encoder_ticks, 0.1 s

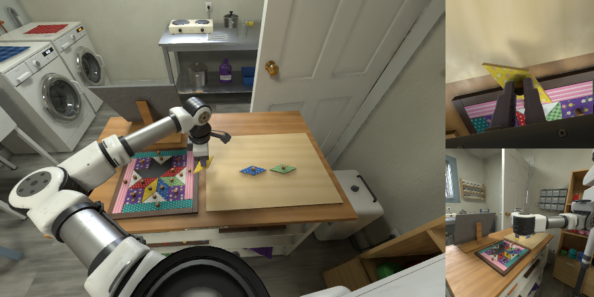R joints -48 87 89 115 92 92 35, 677 -74 894, 0 0 -100, -98 21 0, 11. Torso joints 641. Base. Camera 246 -22 1432, 65 -19 -74, -28 -96 0
1500,3043,3062,3362,3090,3093,2443,11,641,0,0,2048

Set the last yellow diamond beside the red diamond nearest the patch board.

1445,3036,3057,3320,3095,3098,2448,0,642,0,0,2048
